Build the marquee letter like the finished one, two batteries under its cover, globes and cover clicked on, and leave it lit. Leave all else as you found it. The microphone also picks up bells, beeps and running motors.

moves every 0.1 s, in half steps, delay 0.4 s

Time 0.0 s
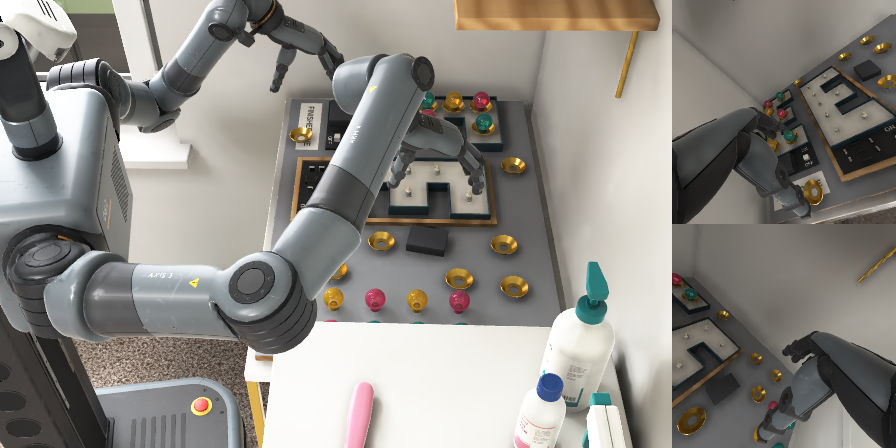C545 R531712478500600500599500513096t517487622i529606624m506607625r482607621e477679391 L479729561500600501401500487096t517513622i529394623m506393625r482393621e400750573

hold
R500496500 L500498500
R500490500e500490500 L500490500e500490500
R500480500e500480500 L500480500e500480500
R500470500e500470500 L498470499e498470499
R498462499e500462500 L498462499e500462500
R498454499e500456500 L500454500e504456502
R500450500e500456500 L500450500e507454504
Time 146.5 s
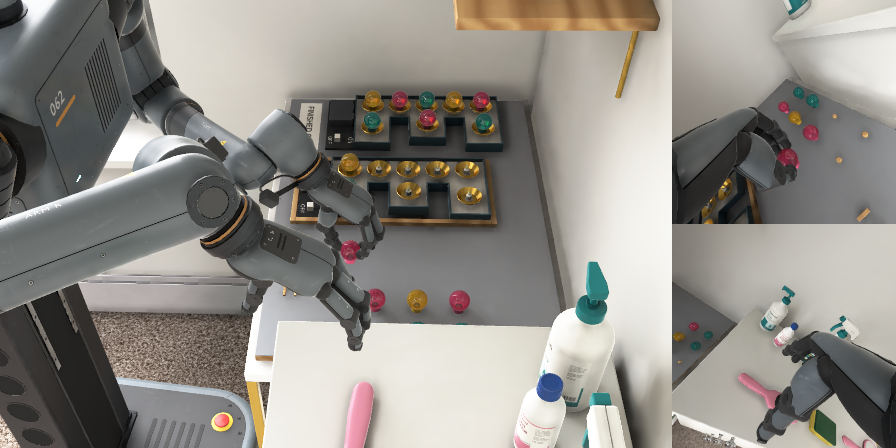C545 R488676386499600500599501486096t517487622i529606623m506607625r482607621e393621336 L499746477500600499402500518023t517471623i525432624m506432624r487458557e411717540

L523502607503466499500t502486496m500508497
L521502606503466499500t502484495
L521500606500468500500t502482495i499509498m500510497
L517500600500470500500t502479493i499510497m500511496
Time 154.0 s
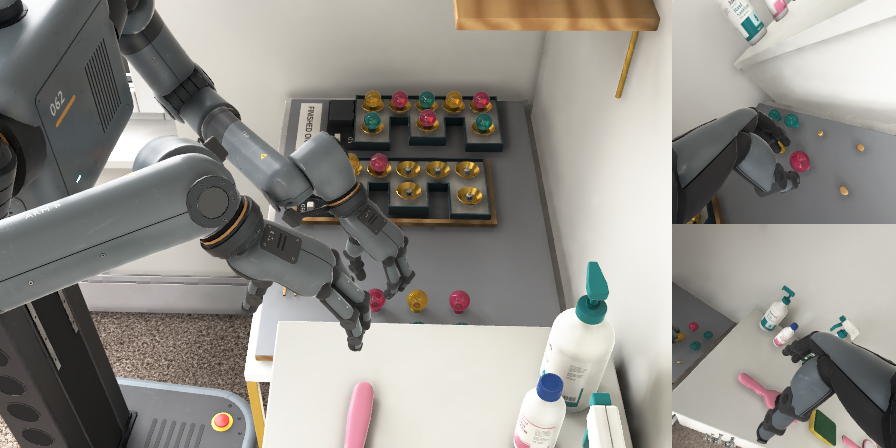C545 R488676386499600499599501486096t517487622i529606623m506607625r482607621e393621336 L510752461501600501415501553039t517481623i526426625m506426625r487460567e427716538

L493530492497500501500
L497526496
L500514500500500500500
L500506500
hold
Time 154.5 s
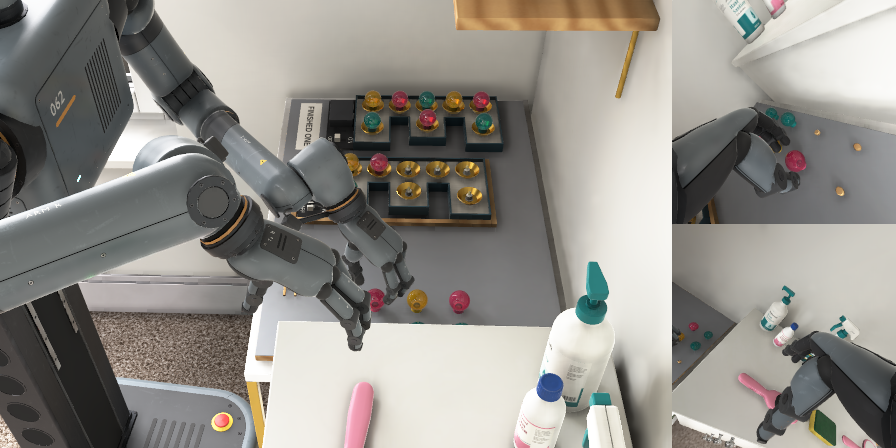C545 R488676386499600499599501486096t517487622i529606623m506607625r482607621e393621336 L509755460501600501415501553043t517483623i526423625m506423625r487460567e426716537

hold
Lt500497500i500503500m500503500
Lt500491500i499509500m500509500
Lt500488500i499512500m500513500
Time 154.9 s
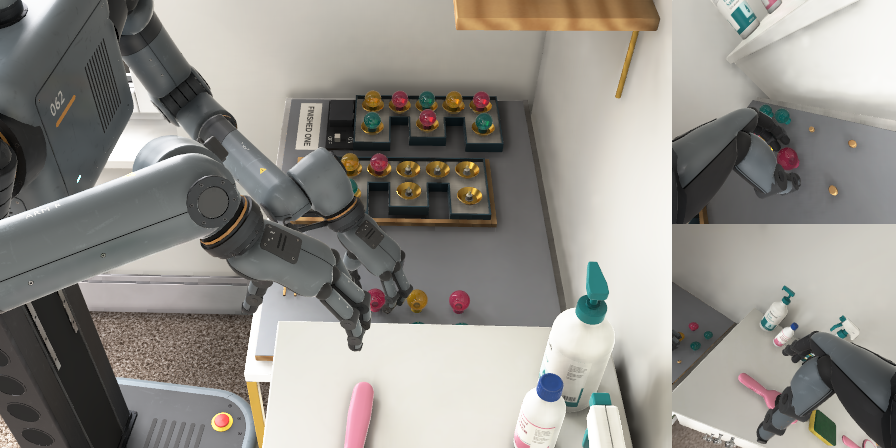C545 R488676386499600499599501486096t517487622i529606623m506607625r482607621e393621336 L509759460501600500415500553045t517484623i526422625m506422625r487460567e426717537

Lt500497500i500502500m500502500
Lt501490498i500505499m500504498r500500498
Lt502484496i499508498m500507497r500500497
L499496502t502477493i499512497m500512496
L499482502i499512497r500500497e507496508
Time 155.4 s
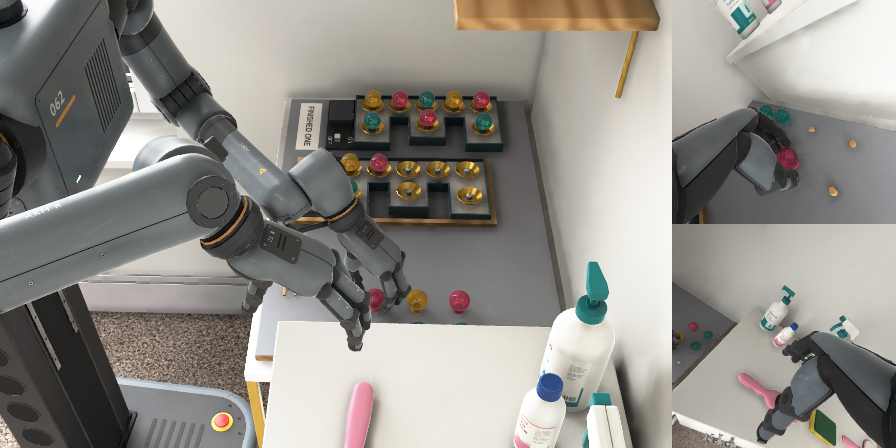C545 R488676386499600499599501486096t517487622i529606623m506607625r482607621e393621336 L509759459501600500415500553035t517479623i526427625m506427625r487460567e426717537

L502466505i499512497r500500497
L506452519500494500500m500511496
L511446537500490500500t502486497i499508498m500508498r500500497
L517458564500484500500
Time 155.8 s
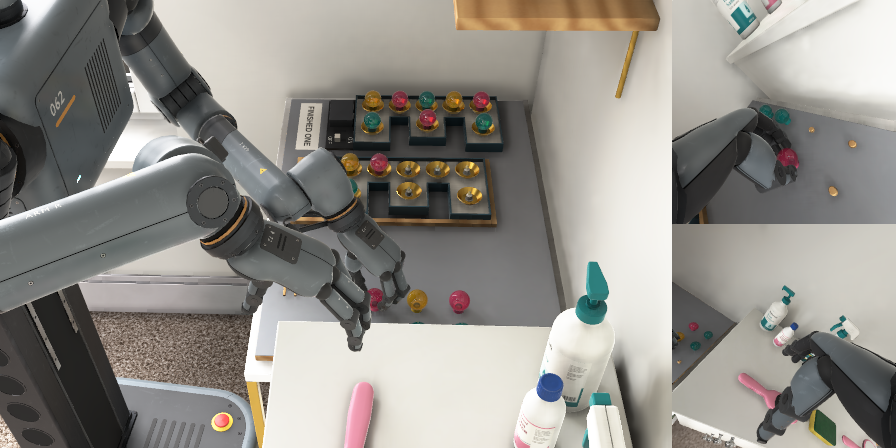C545 R488676386499600499599501486096t517487622i529606623m506607625r482607621e393621336 L509759459501600500415501553024t517472623i525431625m506432624r487460564e426717537

L523476588500478500500r500500497
L527490598499476502500r500499497
L529498599500478500500
L529500599500478500500
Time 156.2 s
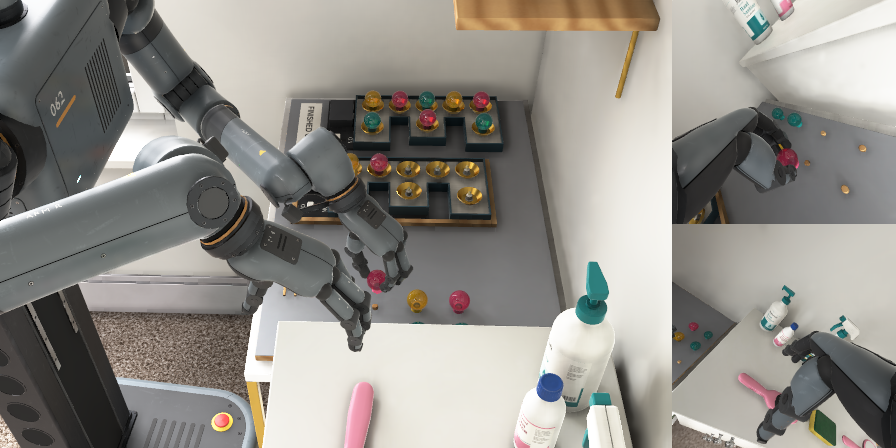C545 R488676386499600500599501486096t517487622i529606623m506607625r482607621e393622336 L510749464501600500413501550024t517472623i525432625m506432624r487460561e427716540

L527500598500478500500r500499499
L527500598502476501500t501485496r500498499
L527502598502476501500
L527502594500478500500
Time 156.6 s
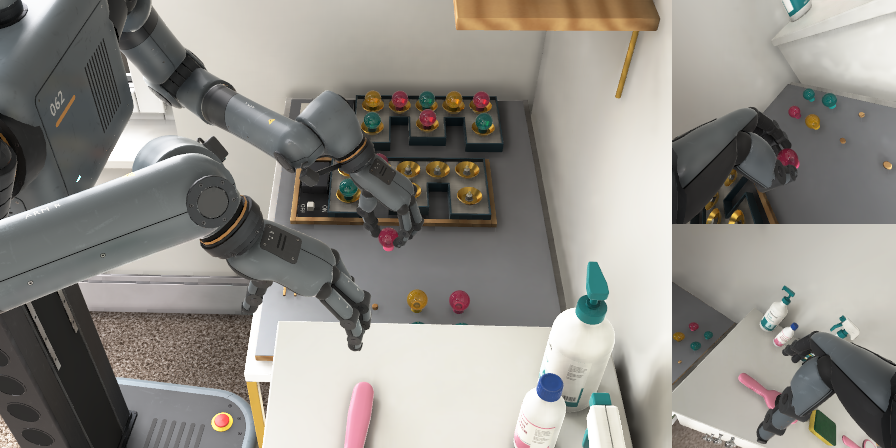C545 R488676386499600499599501486096t517487622i529606623m506607625r482607621e393622336 L515746484501600499406501535024t517473623i525432625m506432625r487459557e422713547

L524502586500480500500
L520502572503484499500
L515504559503486499500
L512508544
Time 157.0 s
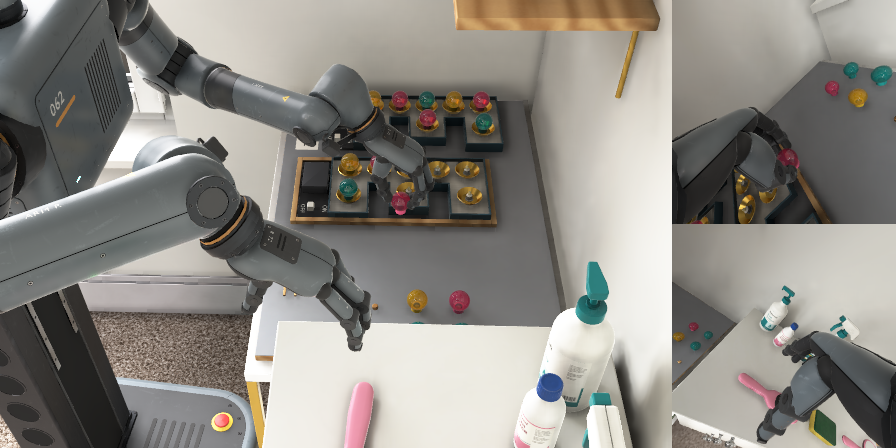C545 R488676386499600500599501486096t517487622i529606623m506607625r482607621e393622336 L521746505500600500402500518024t517473623i525432625m506432625r486457556e419711552

L508510529500496500500
L504506513
hold
hold
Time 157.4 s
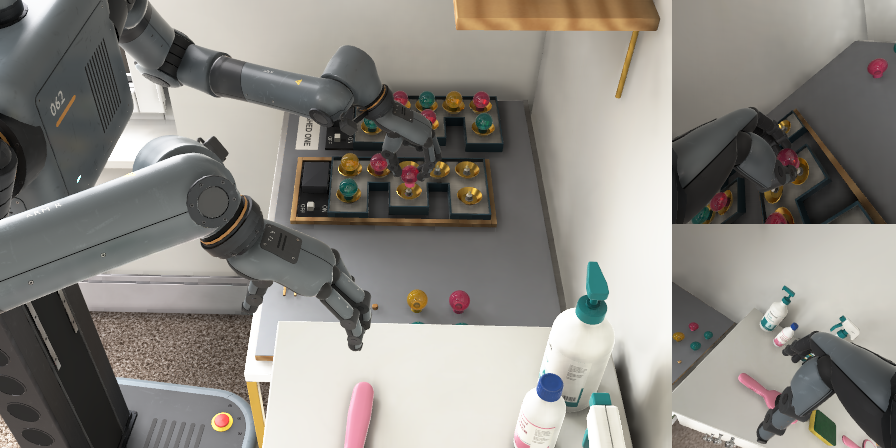C545 R488676386499600499599501486096t517487622i529606623m506607625r482607621e393621336 L526747521501600500400501505024t517473623i525432625m506432625r486457556e418709555

L498500499
hold
hold
hold
L499500497
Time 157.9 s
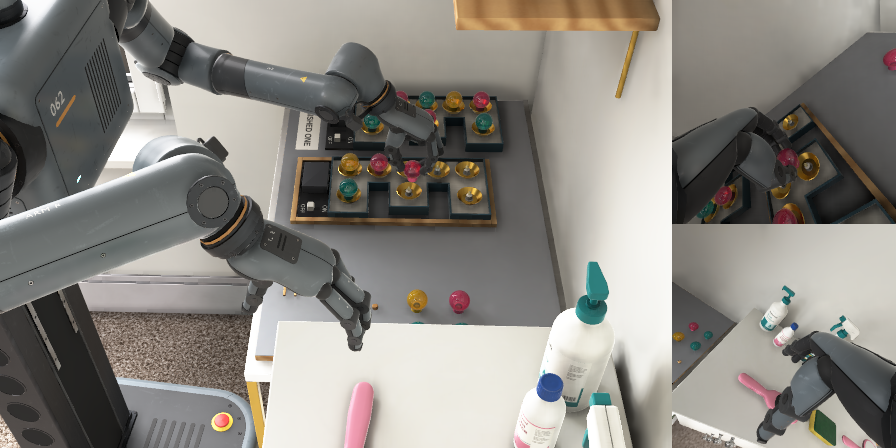C545 R488676386499600499599501486096t517487622i529606623m506607625r482607621e393622336 L527748525501600500400501504024t517473623i525432625m506432625r486457556e418709555

L496502494
L496504491
L496504489
L496504491
L495506493
L496508494
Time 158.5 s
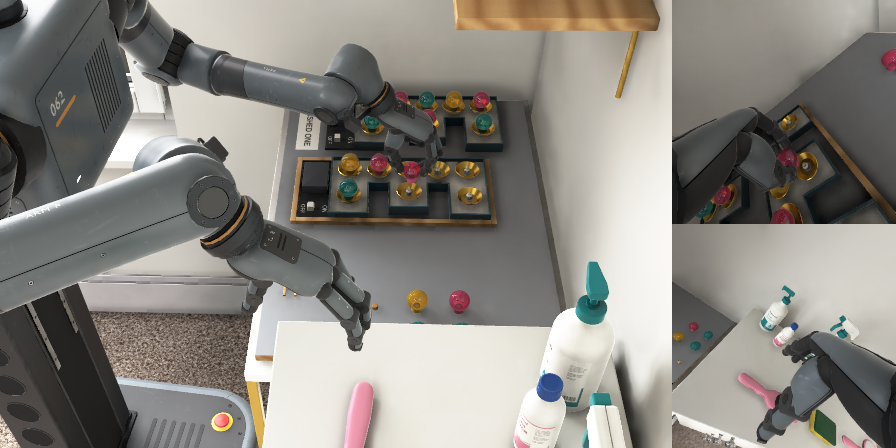C545 R488676386499600499599501486096t517487622i529606623m506607625r482607621e393622336 L527748524501600500400501504024t517473623i525432625m506432625r486457556e417709555

L497510496
L499510497
L500512500
L500512500
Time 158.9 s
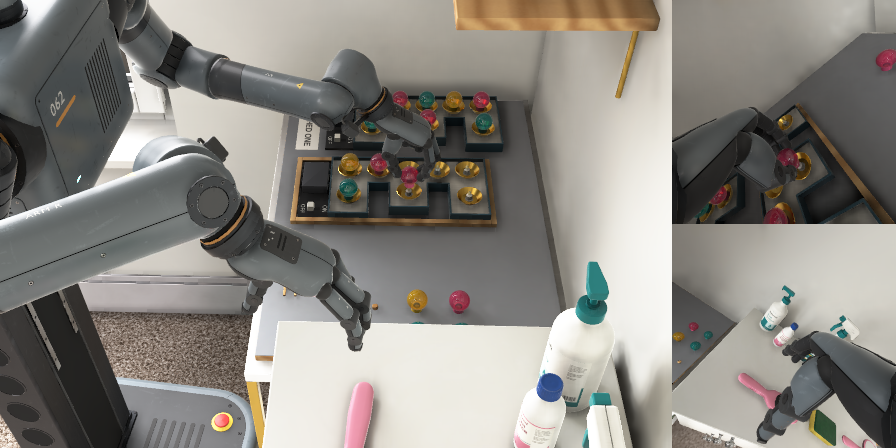C545 R488676386499600499599501486096t517487622i529606623m506607625r482607621e393622336 L526749522501600500400501504024t517473623i525432625m506432625r486457556e417710554

L500512500
L500512500
L500510500
L498510499
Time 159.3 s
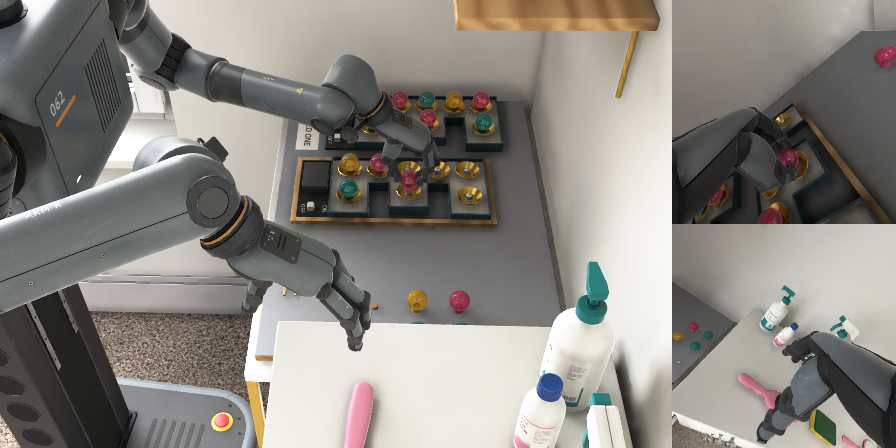C545 R488676386499600499599501486096t517487622i529606623m506607625r482607621e393622336 L526752522501600500400501504024t517473623i525432625m506432625r486457556e416710553

L498512499
L500514500t502484495m500508497
L500518500t503482495i499509498m500509497
L500522500t503479493i499510497m500510496
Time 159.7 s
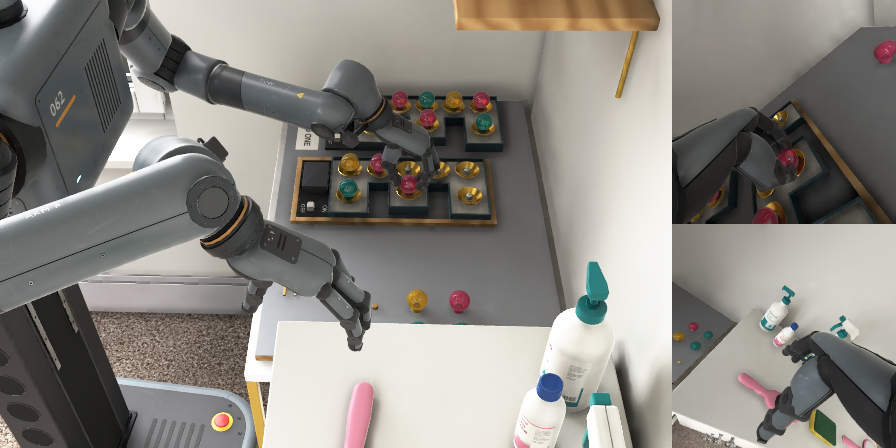C545 R488676386499600499599501486096t517487622i529606623m506607625r482607621e393622336 L526754522501600500400501504024t516473623i525432625m506432625r486457556e416711553

L499526502t503478493i499511497
L499532502
L499534502m500510497
L497538501
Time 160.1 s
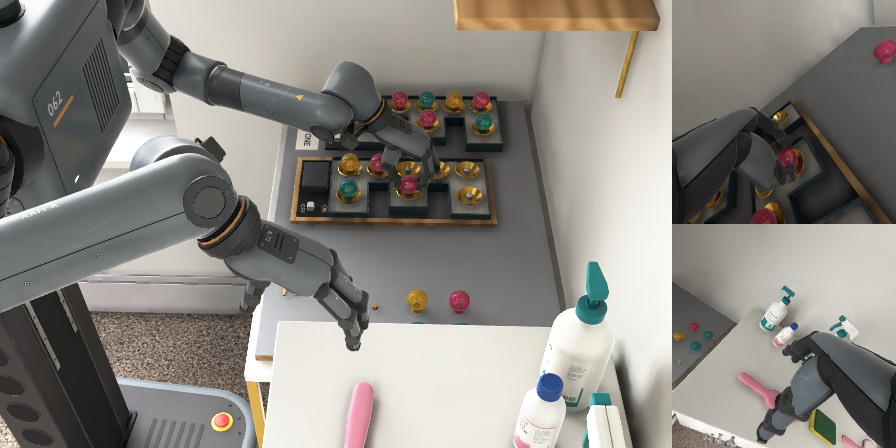C545 R487676386499600500599501486096t517487622i529606623m506607625r482607621e393621336 L526755522502600500400502504024t516473623i525432624m506432624r486457556e416711552

L505504503499500502500
L505504503499500502500
hold
hold
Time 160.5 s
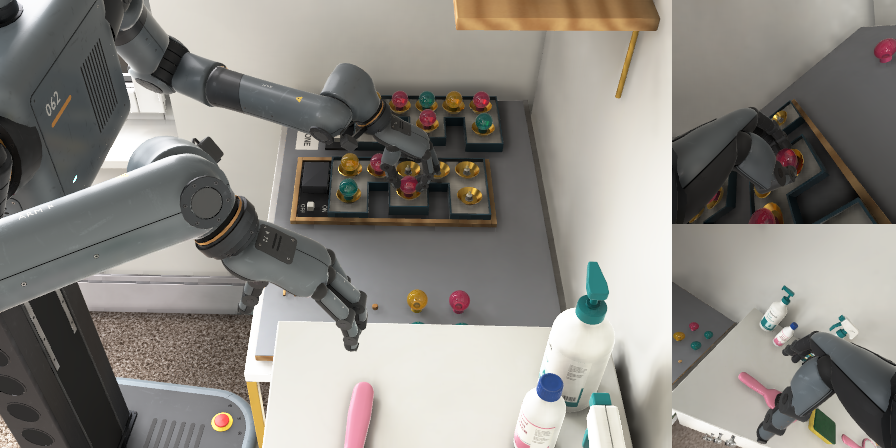C545 R487676386499600500599500486096t517487622i529606623m506607625r482607621e393621336 L526755522502600500400502504023t516473623i525433624m506433624r486457556e416711552

L502506501
hold
Lt501489498i500505499m500505499
L502504501t500499500i500499500m500501500
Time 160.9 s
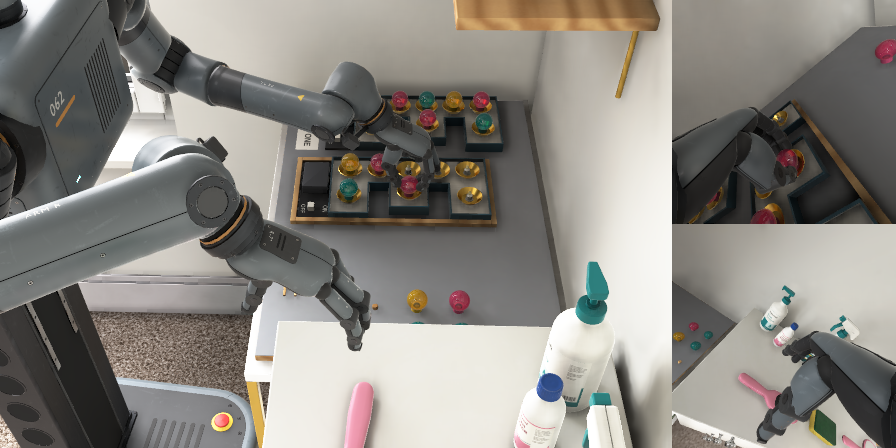C545 R488676386499600499599501486096t517487622i529606623m506607625r482607621e393622336 L526755522502600500400502504023t516473623i525434624m506433624r486457556e416711552

Lt500501500m500499500
L502502501t500501500i500498500m500498500
L502500501t500501500i500498500m500497500
L502496501t500502500i500497500m500497500
L500486496t501505500i500495500m500495500r500502504
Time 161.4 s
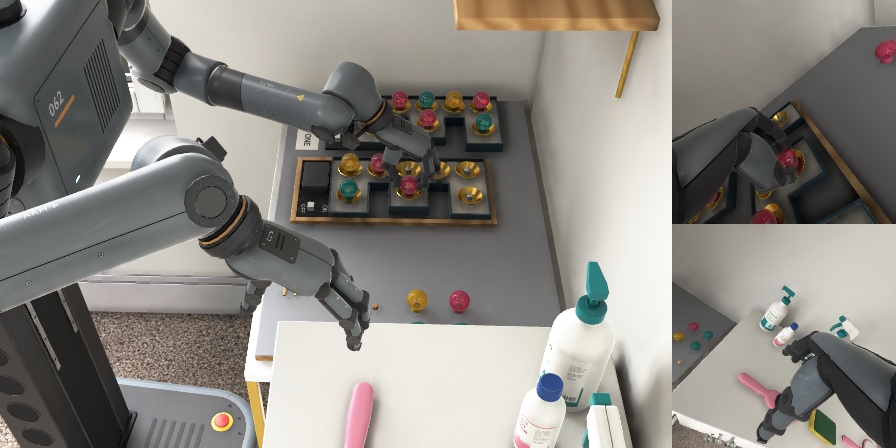C545 R488676386499600499599501486096t517487622i529606623m506607625r482607621e393622336 L526755522502600500400502504025t516474623i525433624m506433625r486457556e416711552

L500474487500502500500t501505500r500503506
L499472466500506500500i500496500r500502507
L499480439500512500500t500501500r500501506
L500488415500518500500r500500504
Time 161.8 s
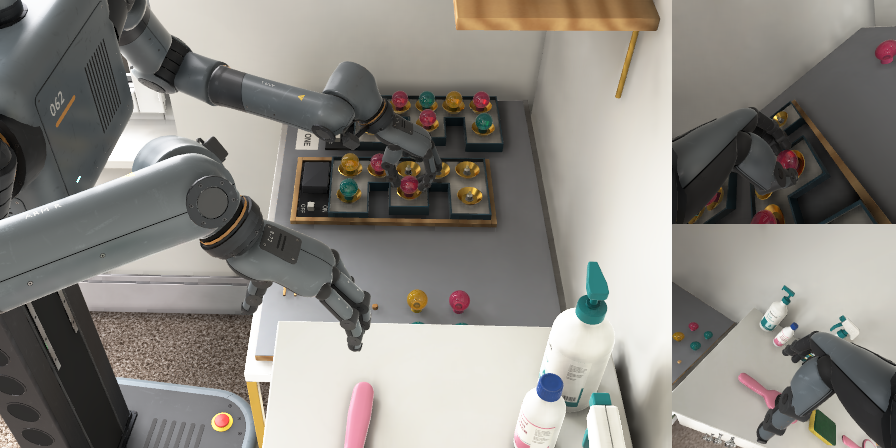C545 R488676386499600499599501486096t517487622i529606623m506607625r482607621e393622336 L526754522502600500400502504030t516477623i526431624m506430625r486457556e416711552

L501494400500520500500r500500503
L500498393500520500500
L500500393500522500500
L499500394500522500500
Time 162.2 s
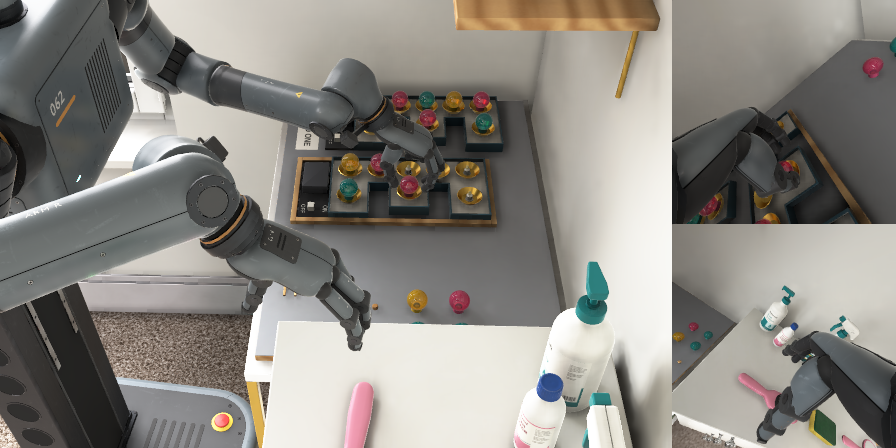C545 R488676386499600499599501486096t517487622i529606623m506607625r482607621e393622336 L526750514502600500400502508039t517482623i526426624m506426625r487460564e419711551

L500500393500522500500
L500498393500522500500
L499498394500520500500
L499500394500520500500
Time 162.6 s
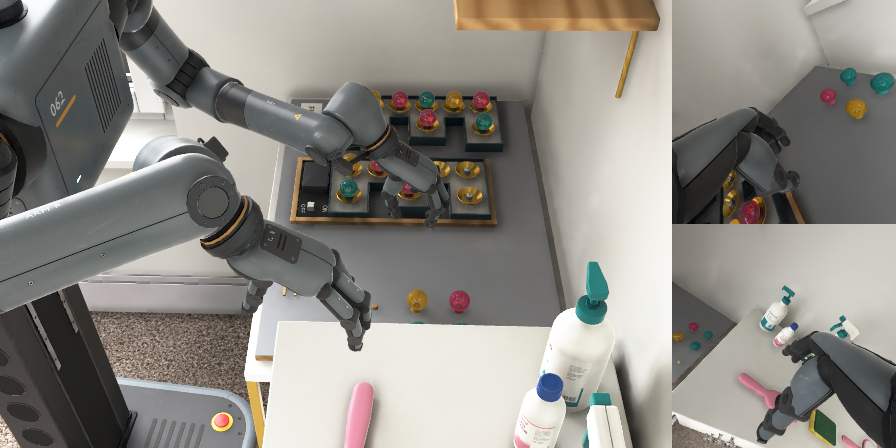C545 R488676386499600499599501486096t517487622i529606623m506607625r482607621e393622336 L526749492502600500403501524039t517481623i526425624m506426625r487460566e426714544

L500500402498520499500
L499502412498518499500
L499504426500514500500
L500510446500510500500
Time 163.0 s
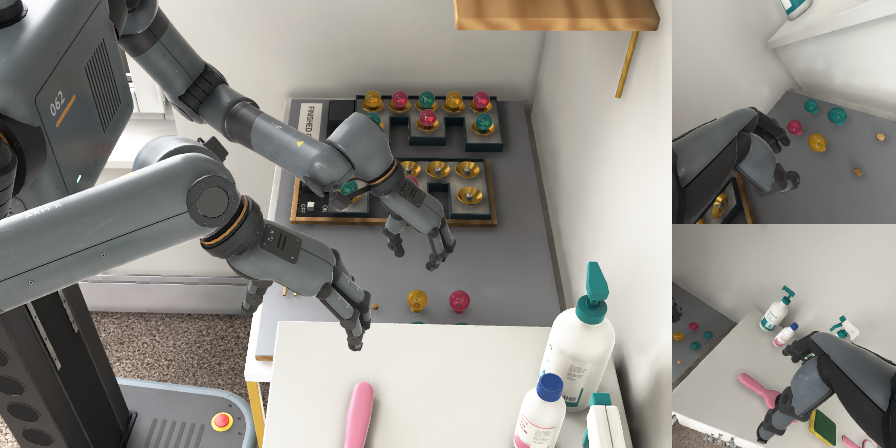C545 R488676386499600499599501486096t517487622i529606623m506607625r482607621e393622336 L526749469501600501408501539039t517481623i526425624m506426625r487460566e435715535

L499516466498506499500
L500516482
hold
hold
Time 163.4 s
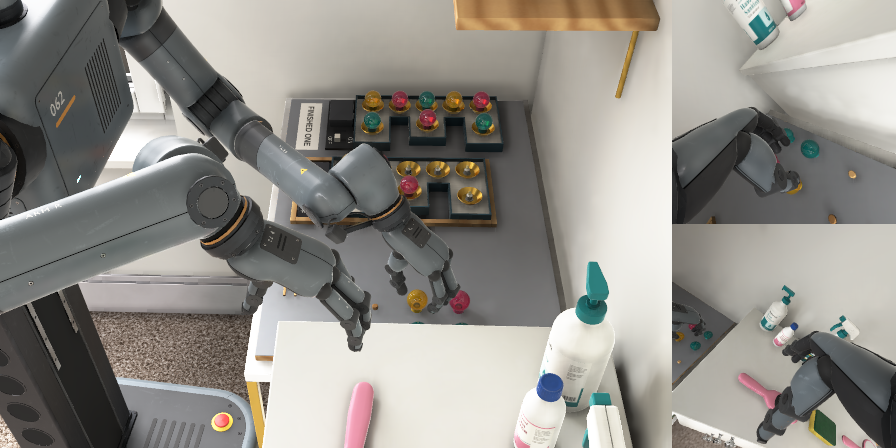C545 R488676386499600499599501486096t517487622i529606623m506607625r482607621e393622336 L526750449501600501414501550039t517481623i526425624m506426625r487460566e442714525

hold
hold
hold
L496514494502502501500t500503500i500497500m500496500
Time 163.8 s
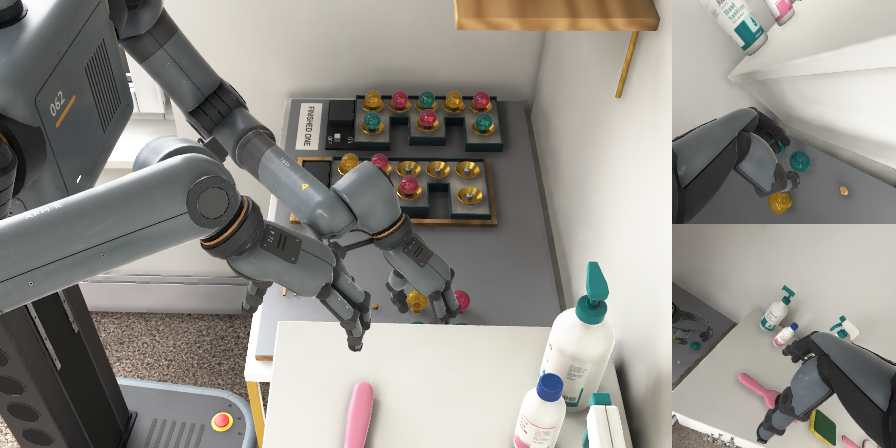C545 R488676386499600499599501486096t517487622i529606623m506607625r482607621e393622336 L526752444501600500415501553039t517481623i526425624m506426625r487460566e443714522

L493528487501502503500
L494532490
L499526497e500498500
L500516500e503498504
hold
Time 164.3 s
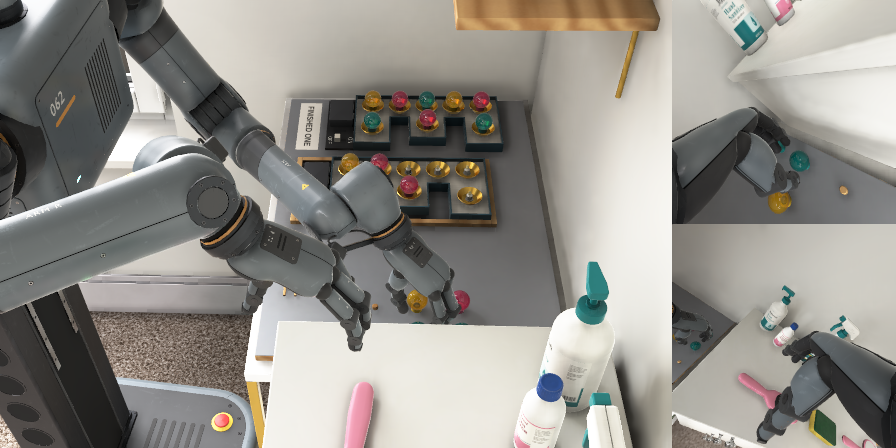C545 R488676386499600499599501486096t517487622i529606623m506607625r482607621e393622336 L526753444501600500415501553040t517482623i526425624m506425625r487460566e443714521

hold
hold
Lt500497500i500502500m500503500
Lt500491500i499508500m500508500
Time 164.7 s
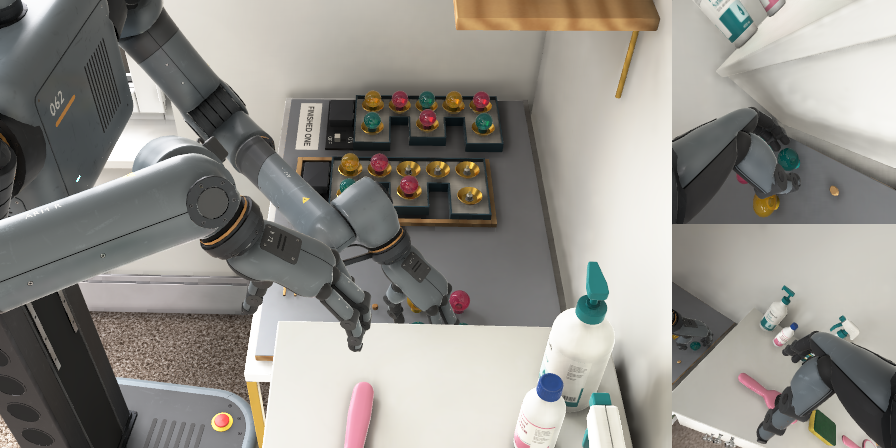C545 R488676386499600499599501486096t517487622i529606623m506607625r482607621e393621336 L525759443500600500415500553045t517484623i526423624m506422625r487460566e443714521

Lt500488500i499511500m500512500
Lt500496500i500505500m500505500
Lt501495499i500502500m500503499r500500499
Lt501488497i500505499m500505498r500500497
Lt502479494i499509497m500509496
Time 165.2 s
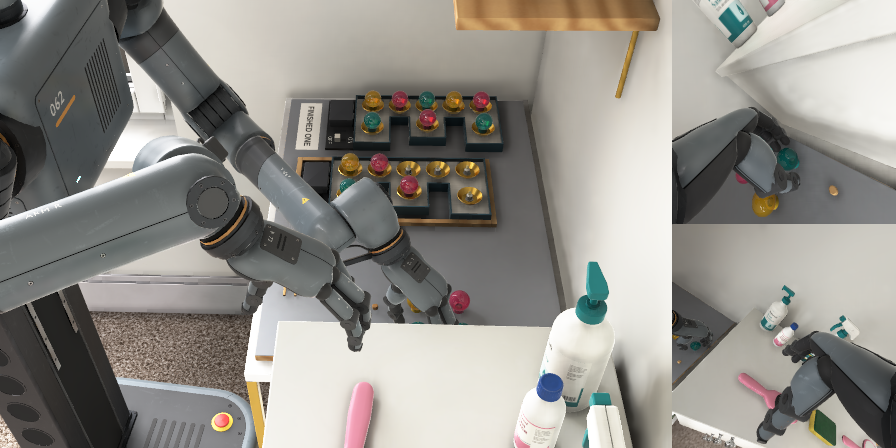C545 R488676386499600499599501486096t517487622i529606623m506607625r482607621e393621336 L525759443500600500415500553039t517481623i526425624m506425625r487460566e443714521

Li499510497m500509496r500500497
L499496502t502480494i499511497m500511496r500500497
L500482500
L501464503500498500500r500500497
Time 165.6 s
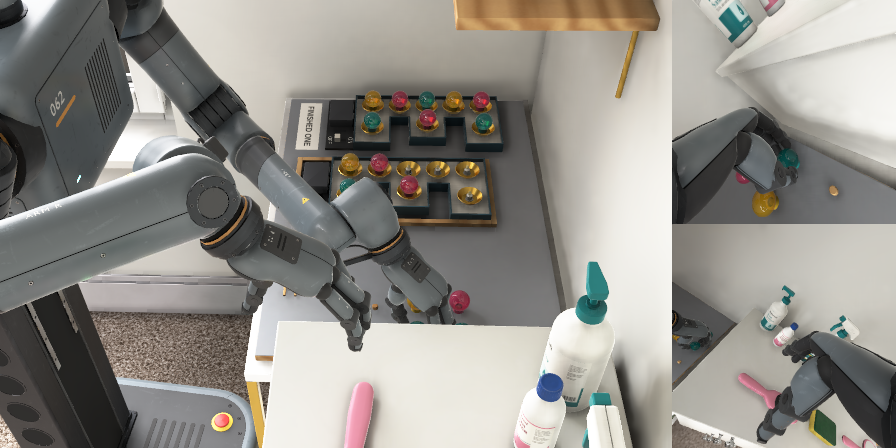C545 R488676386499600499599501486096t517487622i529606623m506607625r482607621e393621336 L525759443500600500415500553026t517474623i526431625m506431624r487460565e443714521

L500444509500492500500r500500497
L501432521500486500500
L502438550500478500500r500499498
L501456579502472501500
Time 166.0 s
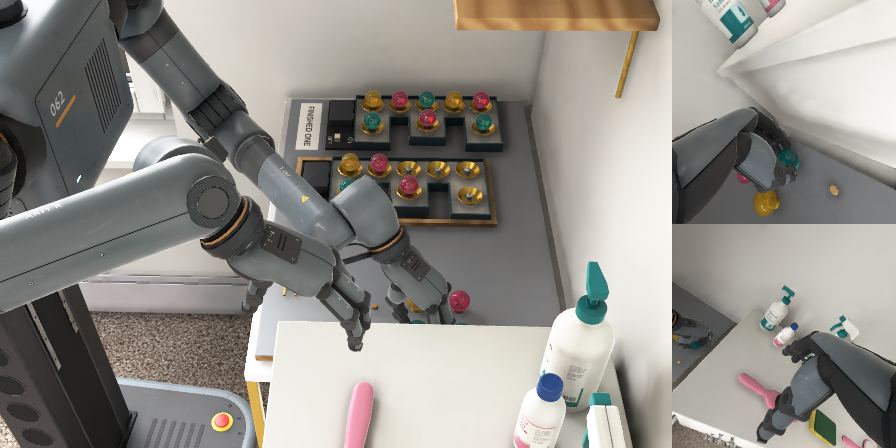C545 R488676386499600499599501486096t517487622i529606623m506607625r482607621e393621336 L525757443500600500415500553023t517472623i525432624m506432624r487460562e443714521

L501476597500470500500
L502492604500470500500m500510497r500499499
L502500608502470501500
L501502606502470501500
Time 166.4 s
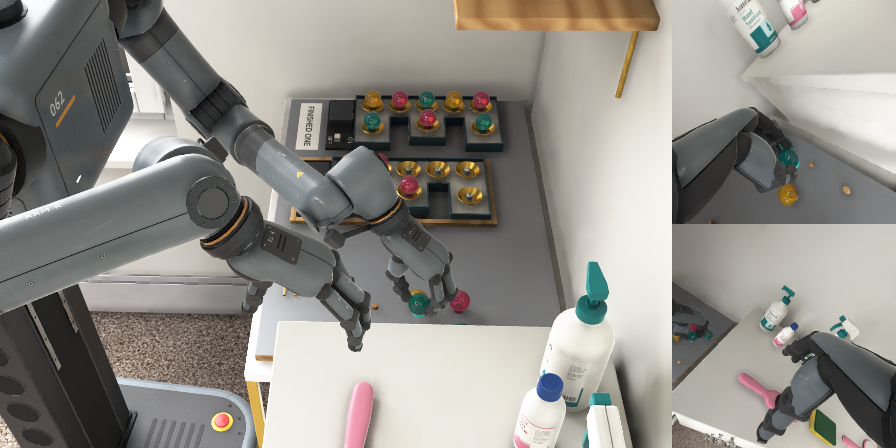C545 R488676386499600500599501486096t517487622i529606623m506607625r482607621e393621336 L525745448501600500410501545023t517472623i525432624m506432624r487459559e442714523

L502502604500468500500
L501500606500468500500e467498535
L502500604502470501500
L502500604502470501500
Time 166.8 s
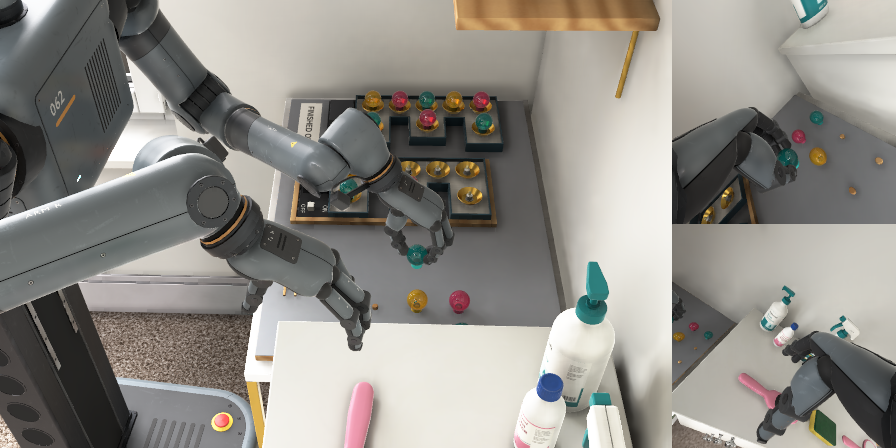C545 R488676386499600500599501486096t517487622i529606623m506607625r482607621e393621336 L525741470500600500403500523023t517472623i525432624m506432624r487458557e434716531

L501500606500470500500
L501500606500470500500
L502500604500470500500
L500502603502470501500
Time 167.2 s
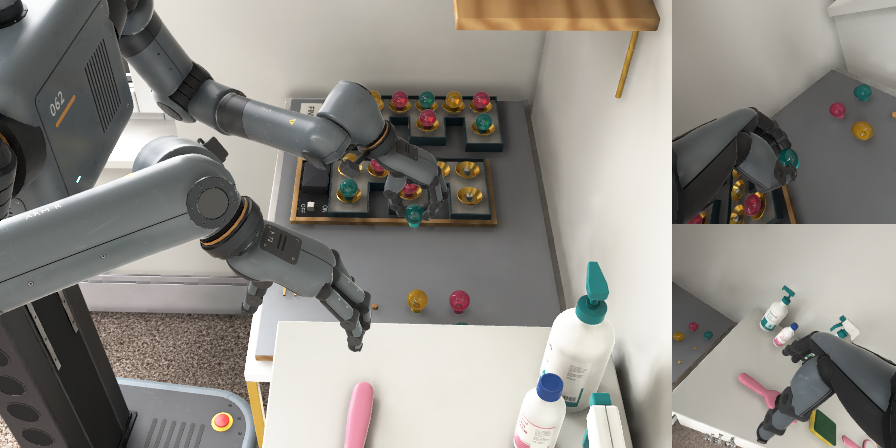C545 R488676386499600500599501486096t517487622i529606623m506607625r482607621e393621336 L526742493500600500400500500023t517472623i525432624m506432624r487458557e427716539

L501502597502470501500
L502504590502474501500e489492517
L500512576501478498500e490494515
L500522558501482498500e490498506
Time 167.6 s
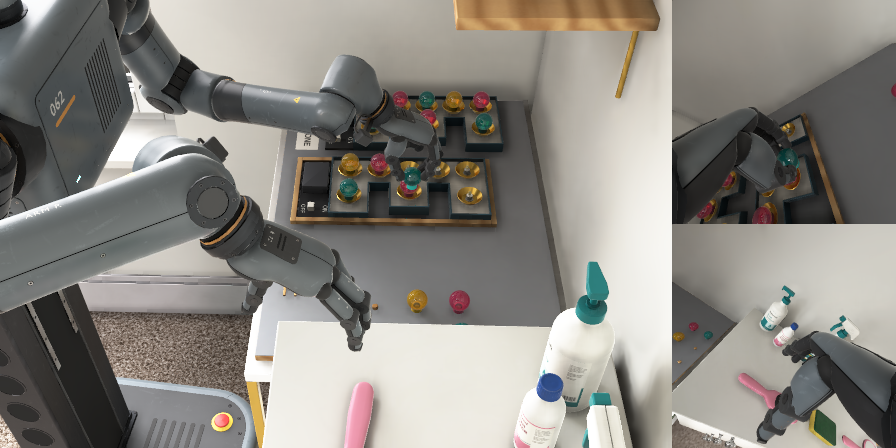C545 R488676386499600500599501486096t517487622i529606623m506607625r482607621e393621336 L526741516500600499403500477023t517472623i525432624m506432624r487458557e421715543

L500526536500488500500
L499526515502494501500
L500516504
L500506500
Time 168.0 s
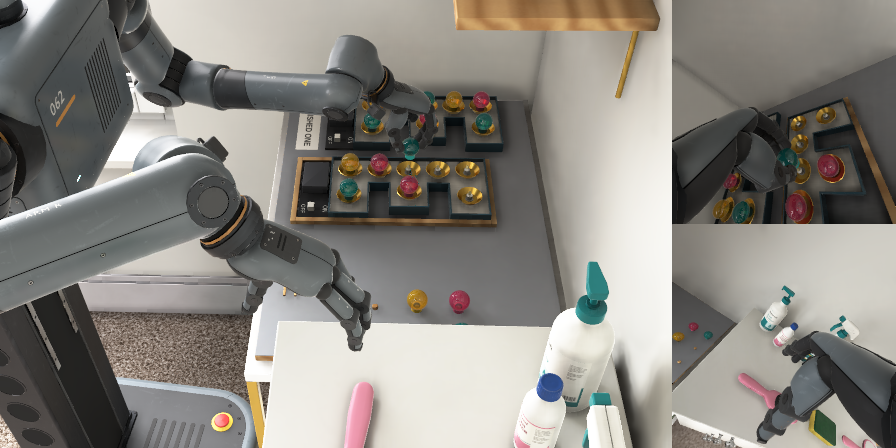C545 R488676386499600499599501486096t517487622i529606623m506607625r482607621e393621336 L526743535500600500409500459023t517472623i525432624m506432624r487458557e418714546

hold
hold
hold
L500500496
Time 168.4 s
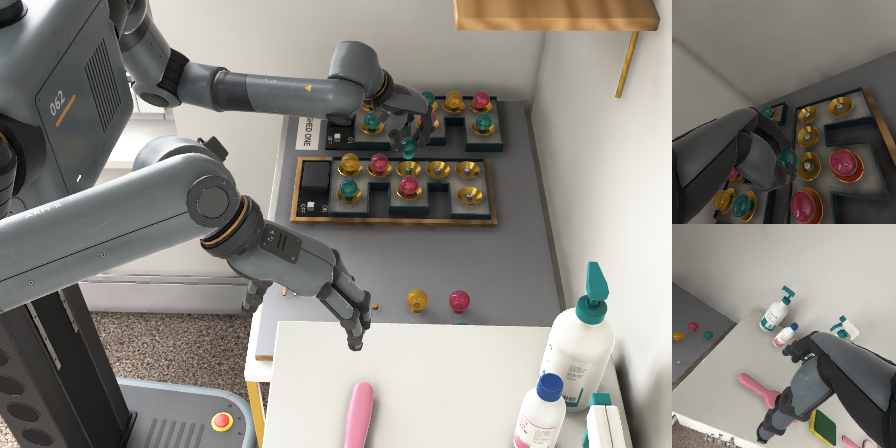C545 R488676386499600499599501486096t517487622i529606623m506607625r482607621e393621336 L526748540500600500411500453023t517472623i525432624m506432624r487458557e417714546

L502502492
L501504489
L499504488
L500504491
L499506493
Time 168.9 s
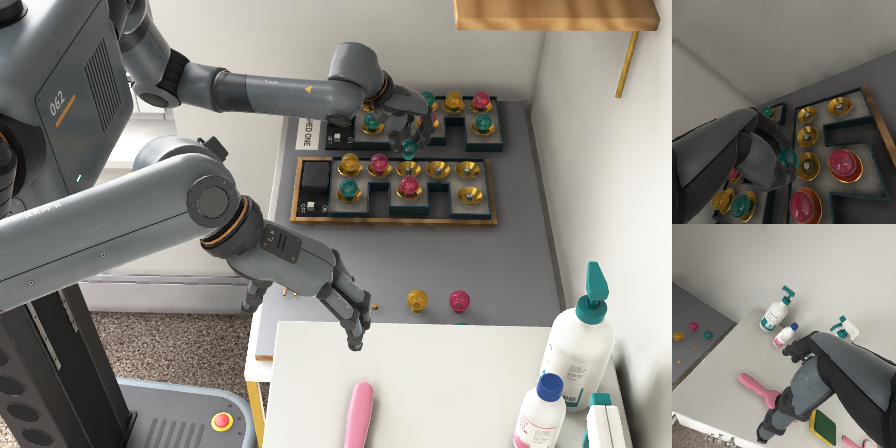C545 R488676386499600499599501486096t517487622i529606623m506607625r482607621e393621336 L526748540500600501411500454023t517472623i525432624m506432624r487458557e417714546

L501508494
L500510496
L499510497
L498512499
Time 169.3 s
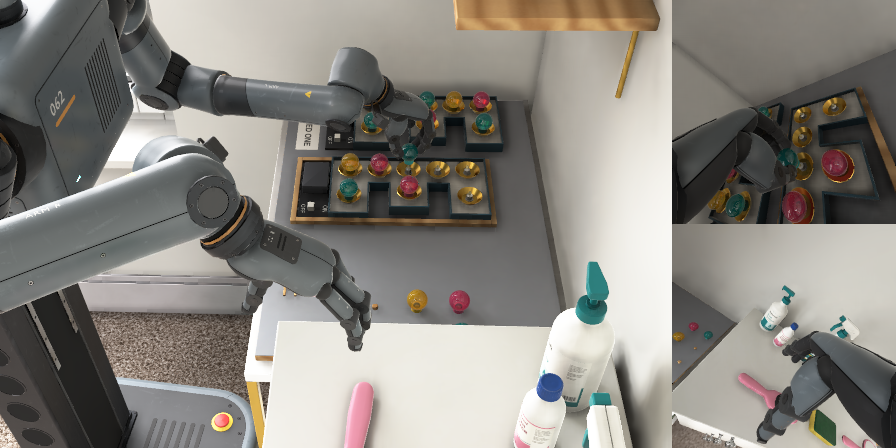C545 R488676386499600499599501486096t517487622i529606623m506607625r482607621e393621336 L526749537500600501411500454023t517472623i525432624m506432624r487458557e417715545

L500510500
L500510500
L500512500
L500512500
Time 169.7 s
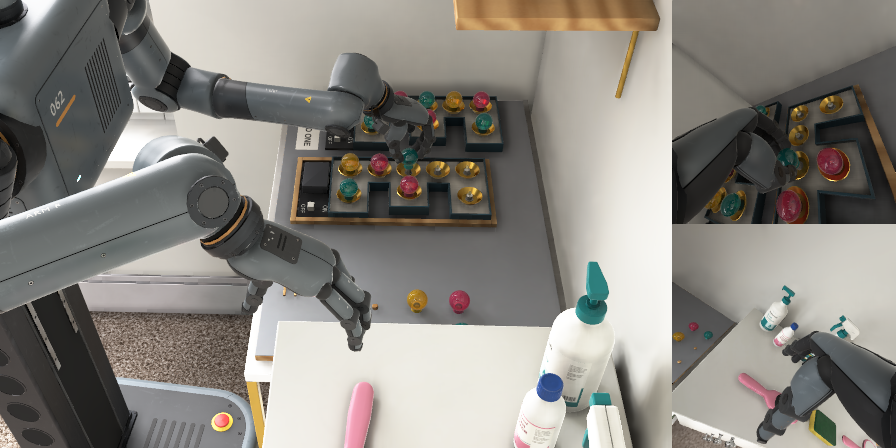C545 R488676386499600499599501486096t517487622i529606623m506607625r482607621e393621336 L526751537500600501411500454023t517472623i525432624m506432624r487458557e417715544

L500512500
L500510500
L498512499
L500518500
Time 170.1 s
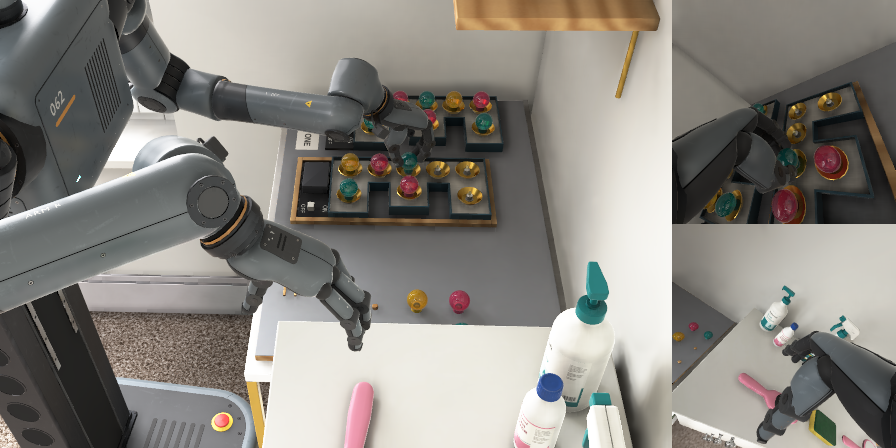C545 R488676386499600499599501486096t517487622i529606623m506607625r482607621e393621336 L526754537500600501411500454023t517472623i525432624m506432624r487458557e416715544

L500522500
L498526499
L500530500
L499534502
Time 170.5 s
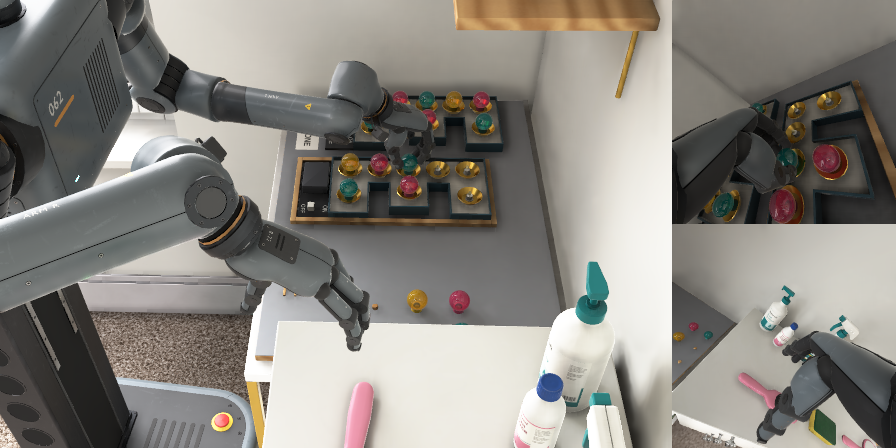C545 R488676386499600500599501486096t517487622i529606623m506607625r482607621e393621336 L526754537501600501411501454023t516472623i525432624m506432624r487458557e416715544

L500538500
L505504503500500500500
hold
hold
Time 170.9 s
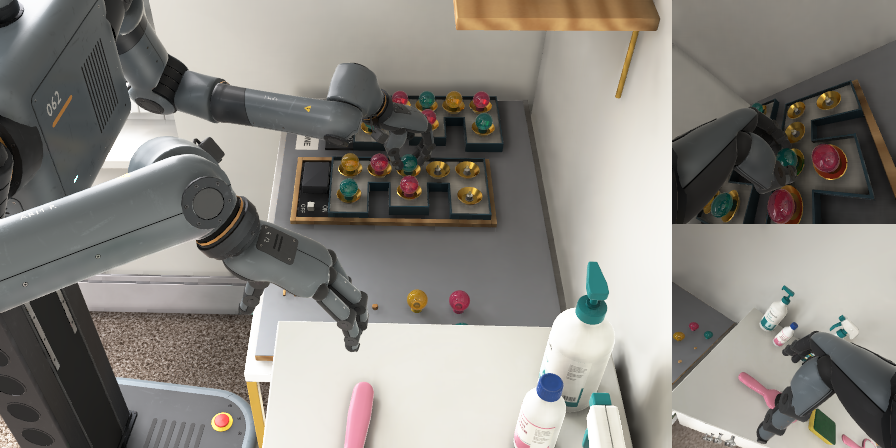C545 R487676386499600500599501486096t517487622i529606623m506607625r482607621e393621336 L527755537502600501411502454023t516473623i525433624m506432624r487458557e416715543

hold
hold
hold
Lt503480494i499507498m500508497r500499499
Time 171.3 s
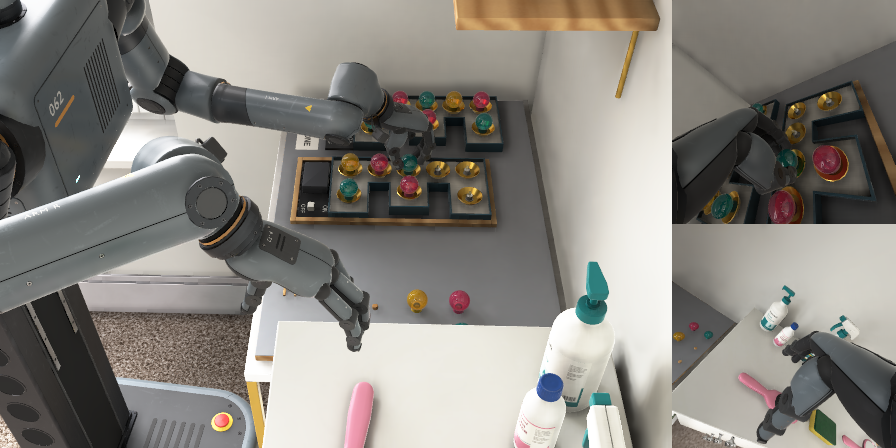C545 R488676386499600500599501486096t517487622i529606623m506607625r482607621e393622336 L527755537502600501412502453023t516474623i525434624m506433624r487458557e416716543

L503504499t501491498i500503499m500504499
Lt500501500i500499500m500499500r500501500
L504502500i500499500r500501501
L503498499t500501500i500498500m500498500
L500492500t500501500i500498500m500498500
L500478496t500503500i500496500m500496500
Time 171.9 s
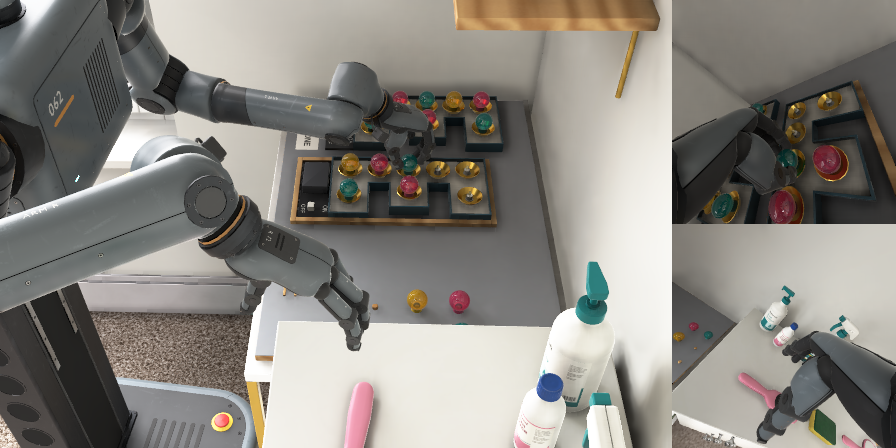C545 R488676386499600499599501486096t517487622i529606623m506607625r482607621e393621336 L527755537502600501412502453024t516474623i525433624m506433624r486457556e416716543

L500468487500504500500t501505500i500496500m500495500r500501504
L499466462500516500500i500496500r500501505
L498474436500526500500i500497501r500501505
L500486420500532500500t500501501r500501505
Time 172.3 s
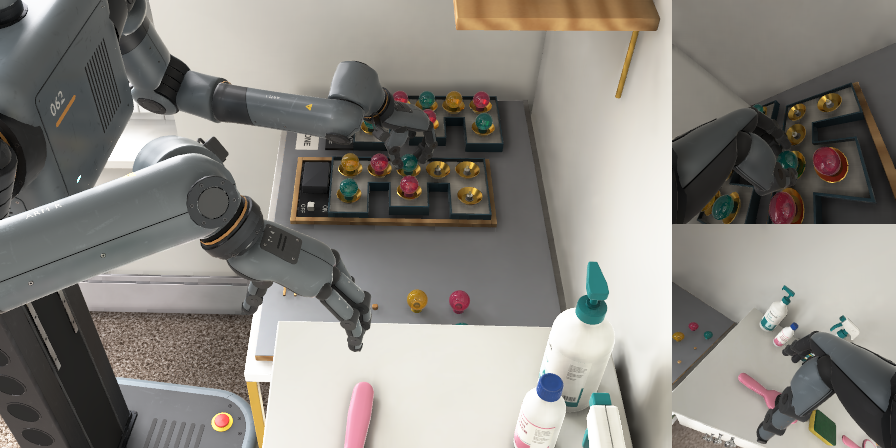C545 R488676386499600499599501486096t517487622i529606623m506607625r482607621e393621336 L527754537502600501411502454029t516476623i526431624m506430624r487458557e416716543

L500496411499536502500r500501504
L499500408499536502500r500500503e518498500
L499500408500536500500r500500502
L500500411500536500500
